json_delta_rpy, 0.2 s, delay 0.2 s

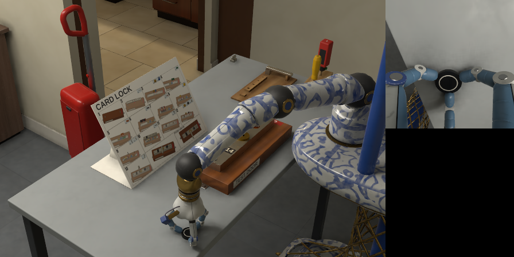R 270 613 3, 1 1 -100, 78 -62 0, 41, tips 0 -31 134, 23 13 132, -24 14 132. Base. Camera -428 1508 1151, 50 -66 -56, -79 -61 0

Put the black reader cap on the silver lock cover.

{"arm": {"position": {"x": 0.0, "y": 0.2, "z": 6.6}, "grip": 0.18, "thumb": {"thumb_x": 0.0, "thumb_y": 1.3, "thumb_z": -0.9}, "index": {"index_x": -1.6, "index_y": -0.8, "index_z": 0.1}}}
